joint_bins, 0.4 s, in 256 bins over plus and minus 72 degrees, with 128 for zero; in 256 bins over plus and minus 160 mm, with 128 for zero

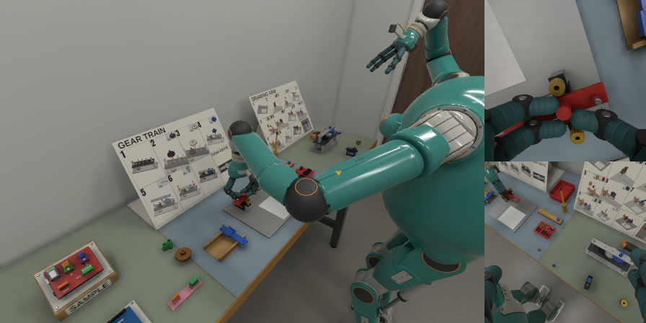R joints 66 91 13 136 -56 90 -48, 287 -199 405, 45 44 -78, 61 -79 -9, 126, tips 0 -75 146, 12 74 147, -12 74 147. L joints 47 68 -26 94 -105 99 93, 471 401 60, -1 0 -100, 40 92 -1, 6, tips 0 13 130, 12 -14 131, -12 -6 131. Torso joints 465. Base. Camera 31 897 589, 57 -64 -51, -76 -65 -2

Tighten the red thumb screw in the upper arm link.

128 128 128 128 128 128 128 255 128 128 128 128 128 128 128 128 128 130 132 122 130 132 124 60 0 128 121 124 128 134 125 128 131 125 128 128 128 128
